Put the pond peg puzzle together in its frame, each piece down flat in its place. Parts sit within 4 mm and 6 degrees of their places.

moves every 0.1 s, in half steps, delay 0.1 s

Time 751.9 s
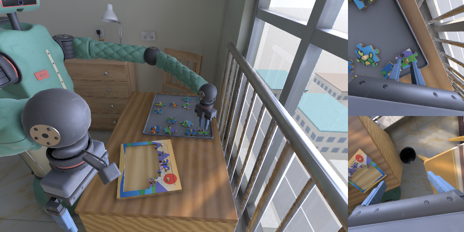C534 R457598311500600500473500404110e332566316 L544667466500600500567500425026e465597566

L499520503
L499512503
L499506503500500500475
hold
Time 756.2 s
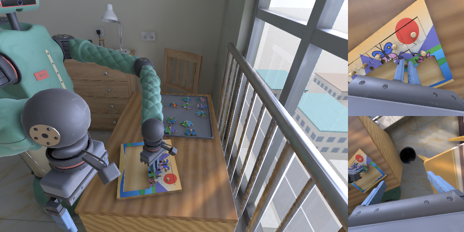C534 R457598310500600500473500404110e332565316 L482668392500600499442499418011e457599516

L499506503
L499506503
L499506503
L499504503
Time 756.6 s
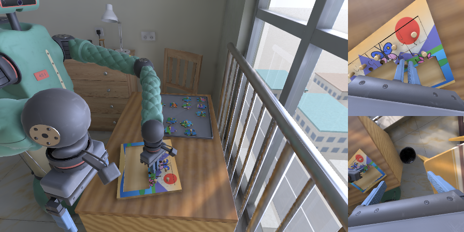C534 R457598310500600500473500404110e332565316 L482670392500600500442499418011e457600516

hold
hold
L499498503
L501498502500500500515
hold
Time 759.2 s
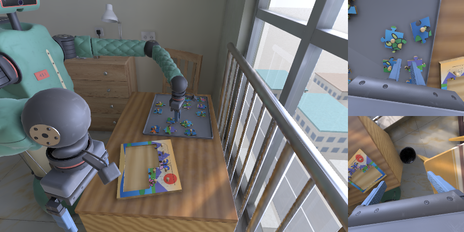C534 R457598311500600500473500404110e332566316 L509661480500600500469500405026e461594598

L539500635500486500500e473496578
L538500631500488500500
L538506631500488500500
L536512621500488500500
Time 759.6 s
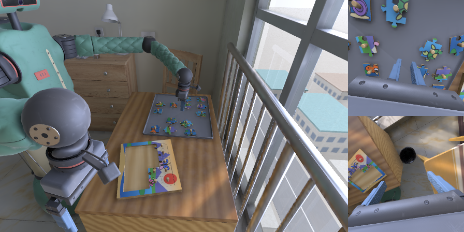C534 R457598311500600500473500404110e332566316 L518661509500600500479500402026e454593618

L533516614502488499500
L526516591500490500500
L517512558500494500500
L508506531
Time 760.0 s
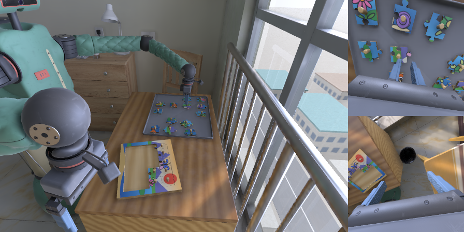C534 R457598311500600500473500404110e332566316 L525665532500600499487499401026e447594632

L500500511
hold
L498498501
hold
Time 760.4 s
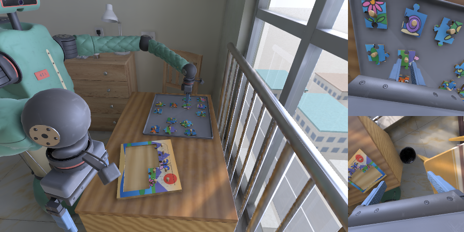C534 R457598310500600500473500404110e332566316 L526666536500600500488500401026e446595634

L499498503
hold
L499504503
L500516500
L500522500
L500522500
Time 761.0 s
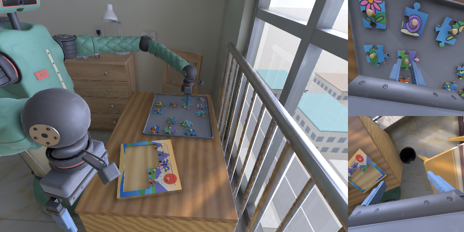C534 R457598310500600500473500404110e332566316 L526669535500600500488500401026e446595633

L499518503
L499512503
L499504503500498500475
hold
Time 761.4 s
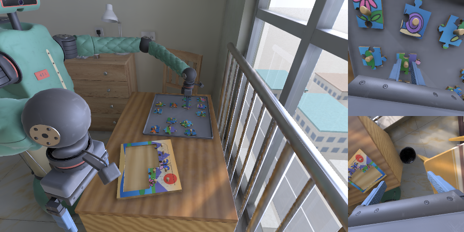C534 R457598310500600500473500404110e332566316 L526672535500600500488500401026e446597633

L499498503500500500500
hold
hold
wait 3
L497478499
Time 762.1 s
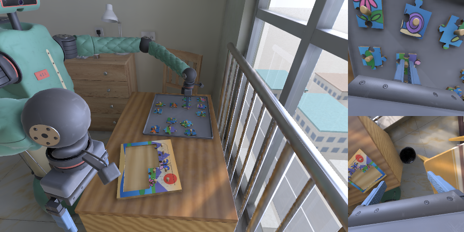C534 R457598310500600500473500404110e332566316 L526672535500600500488500401011e446597632

L494456491500496500500
L485446463500486500500
L472450430500474500500
L463464397500462500500
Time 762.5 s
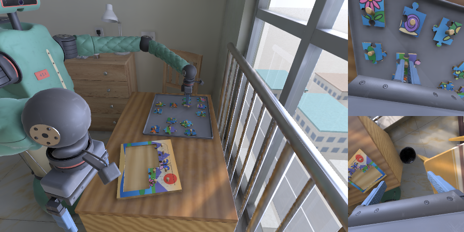C534 R457598311500600500473500404110e332566316 L525665532500600500493500400011e447595631

L456482380500454500500e541504419
L453496374500452500500e541508410
L451496369498452501500e541508404
L451498373498452501500
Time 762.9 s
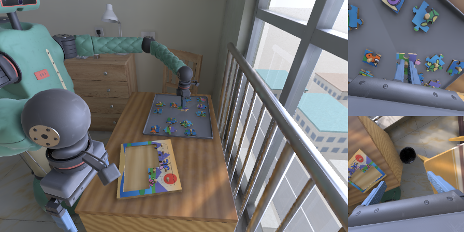C534 R457598310500600500473500404110e332566316 L516661507500600501525501403011e454594617

L450496371500450500500
L452496371499450498500
L453496372497452499500
L452496371498452501500
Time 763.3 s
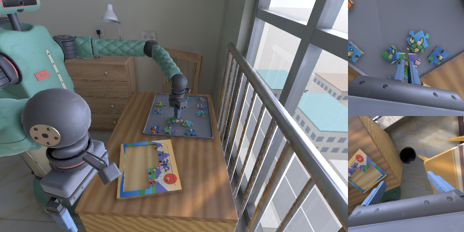C534 R457598310500600500473500404110e332566316 L506661479500600501557501418011e461596597

L451498373500452500500
L450498371500450500500
L450498371499450498500
L452498371499450498500
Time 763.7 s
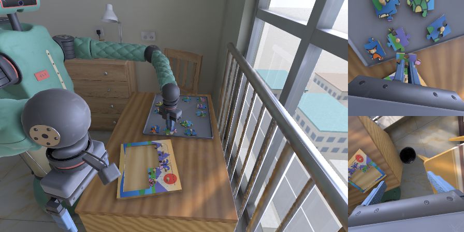C534 R457598310500600500473500404110e332566316 L496661451499600500583501444011e465598574

L453498372497452499500
L454500376498454501500
L455504384500456500500
L460508402499462498500
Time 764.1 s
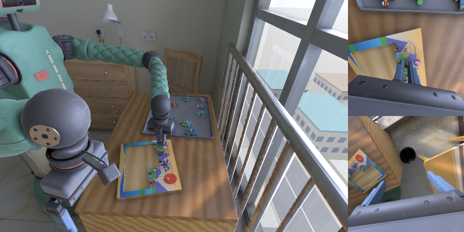C534 R457598310500600500473500404110e332566316 L486662423499600500597501477011e464600548

L469508424499470498500
L483504457497482499500
L491500482498492501500
L499498498
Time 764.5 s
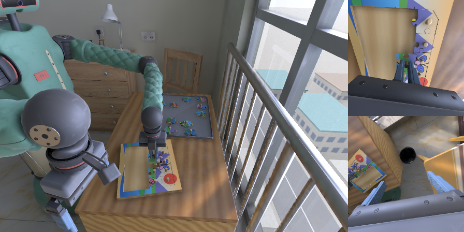C534 R457598310500600500473500404110e332566316 L480664406500600500600500499011e461601532

hold
hold
hold
L496502501
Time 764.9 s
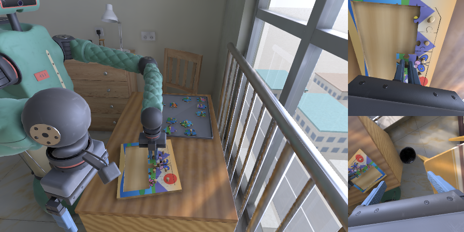C534 R457598311500600500473500404110e332566316 L480664405499600500600501500011e461602531

L497512503
L497518503
L497518503
L498512501
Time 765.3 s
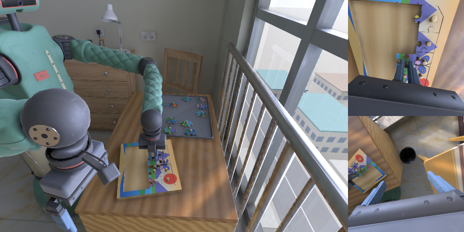C534 R457598310500600500473500404110e332566316 L480667405499600500600501500011e461603531

L498506501
hold
hold
hold
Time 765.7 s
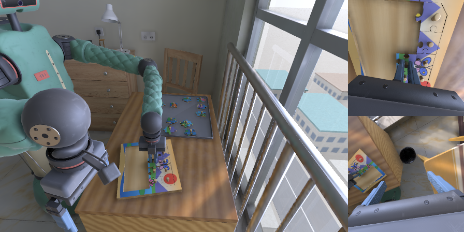C534 R457598310500600500473500404110e332566316 L479669405499600500600501500011e461604531

hold
L497498503499502498500
L497502503
L499504503500502500500
L499506503
L499506503
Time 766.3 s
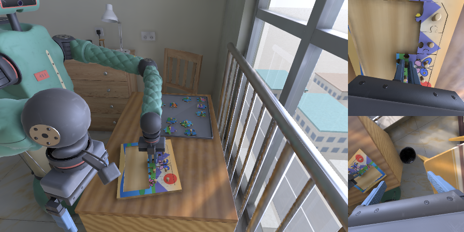C534 R457598310500600500473500404110e332566316 L479670405500600500600500499011e461605531

L499504503
hold
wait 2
L498496501500498500500
L500496500500496500515
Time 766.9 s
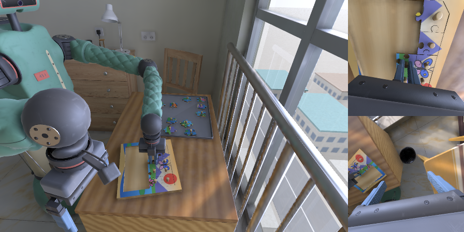C534 R457598310500600500473500404110e332566316 L479671405500600500600500498011e461605531

hold
hold
hold
L497494503
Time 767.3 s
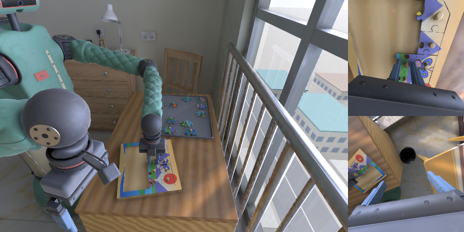C534 R457598310500600500473500404110e332566316 L480671405500600500600500500026e461605530

L498476505
L503458512
L510450535
L515454563
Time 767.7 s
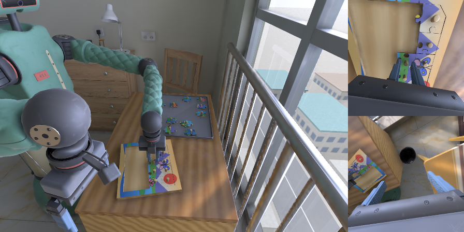C534 R457598310500600500473500404110e332566316 L480667406500600500600500500026e461603532

L523470588
L527486605500502500500
L530496611
L528496612
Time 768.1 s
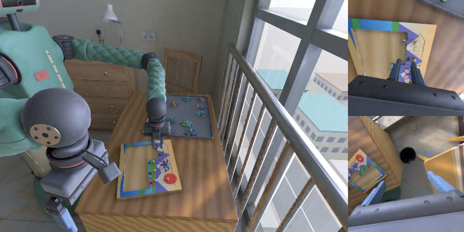C534 R457598311500600500473500404110e332566316 L484661423500600500600500500026e464600549

L528498612
L528500612
L530506611
L527512604
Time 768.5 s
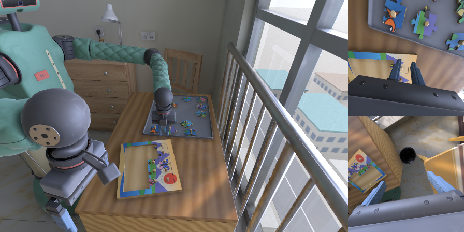C534 R457598310500600500473500404110e332566316 L491661447500600500600500499026e465600571

L525516594
L517516575
L511510549500502500500
L507504527
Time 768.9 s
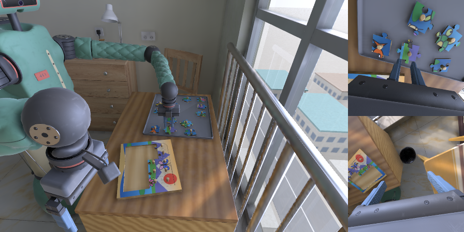C534 R457598311500600500473500404110e332566316 L496665466500600500600500499026e463601588

L501500508
L500498504
hold
L499496503
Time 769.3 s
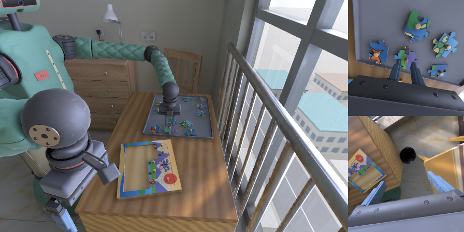C534 R457598310500600500473500404110e332566316 L497666469500600500600500498026e462602591

L499498503
L498510501
L498520501
L499524503
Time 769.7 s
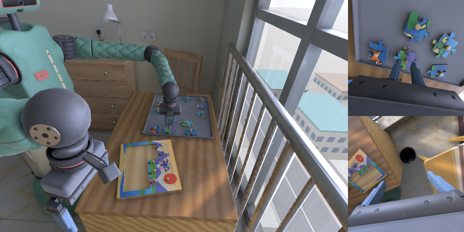C534 R457598311500600500473500404110e332566316 L497667469500600500600500498026e462602591

L499520503
L499514503
L498508501500500500475
L498502501
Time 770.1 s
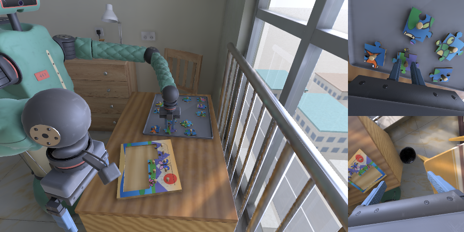C534 R457598310500600500473500404110e332566316 L497672469500600500600500498026e462605591

hold
hold
hold
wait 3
L497476497
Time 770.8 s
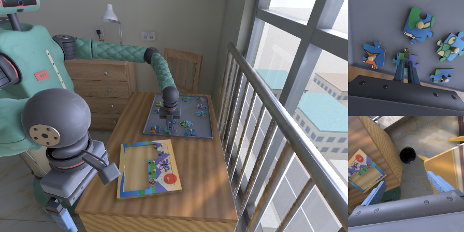C534 R457598310500600500473500404110e332566316 L497672469500600500600500498010e462605591

L493456488500498500500
L482446460500496500500
L470450432500494500500
L463464409500494500500
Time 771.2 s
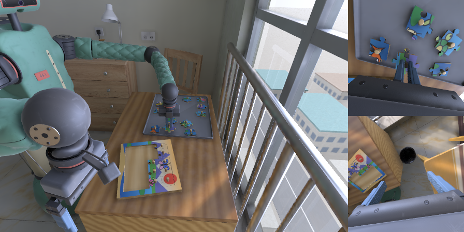C534 R457598311500600500473500404110e332566316 L496665465500600500600500500010e463602588

L459482398500494500500
L457496394500492500500
L459498398499492498500
L458502401499492498500
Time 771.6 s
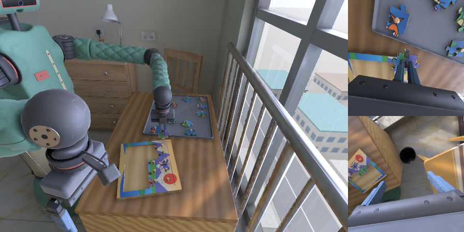C534 R457598310500600500473500404110e332566316 L488661444500600501600500505010e465601568

L460506406498492501500
L465508419498494501500
L475508439499496498500
L483504464
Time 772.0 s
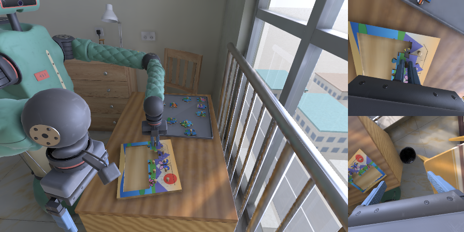C534 R457598310500600500473500404110e332566316 L480663423500600500599500511010e464603549

L492500486500498500500
L497498499
L498498501498500501500
hold
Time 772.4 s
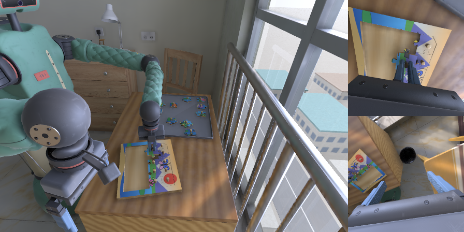C534 R457598311500600500473500404110e332566316 L477664418500600501599500512010e463603544

hold
L499502503
L499512503
L499518503
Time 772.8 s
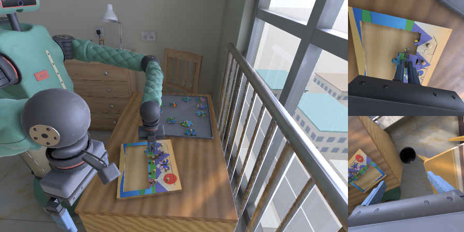C534 R457598310500600500473500404110e332566316 L477664418500600500599500512010e463604544

L499516503
L499510503
L498504501
L498500501
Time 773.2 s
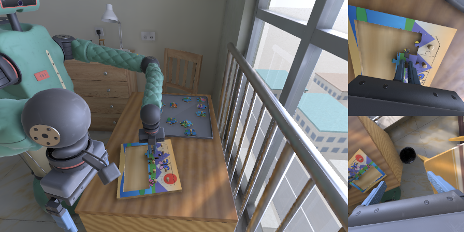C534 R457598310500600500473500404110e332566316 L478668418500600500599500512010e463606544

hold
hold
hold
L499498503500498500500
hold
